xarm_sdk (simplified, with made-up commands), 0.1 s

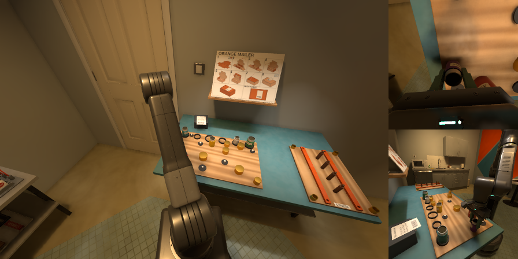R 595 109 813, 0 0 -100, -28 -96 0, 41. Base. Camera -83 -3 1540, 76 -3 -65, -4 -100 0
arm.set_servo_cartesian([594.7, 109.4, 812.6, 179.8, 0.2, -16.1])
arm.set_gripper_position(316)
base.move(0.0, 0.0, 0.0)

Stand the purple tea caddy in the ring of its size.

arm.set_servo_cartesian([594.5, 108.9, 812.8, 179.8, 0.2, -16.1])
arm.set_gripper_position(7)
